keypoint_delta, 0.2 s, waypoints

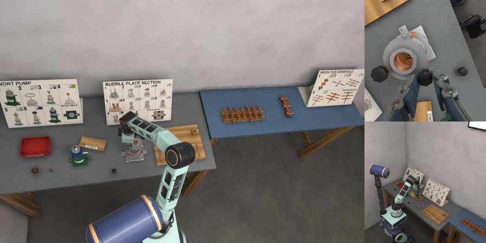R -50 1408 609, 0 100 0, -1 0 -100, 25. Base. Camera 1598, 16 86 48, 98 -18 0

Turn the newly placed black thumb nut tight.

R500500500500500515500500485 B500500500
